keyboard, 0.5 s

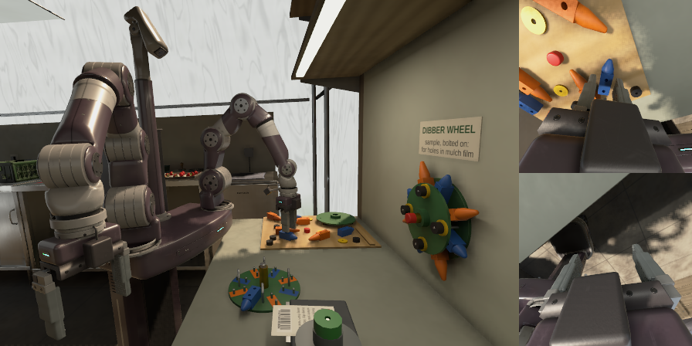R -276 256 370, 0 100 -1, -43 0 -91, 94. L 97 347 923, 0 100 0, -67 0 -74, 34. Base. Camera 403, -1 15 99, 100 4 0

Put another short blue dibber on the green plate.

L> d1 f11 s1 q1
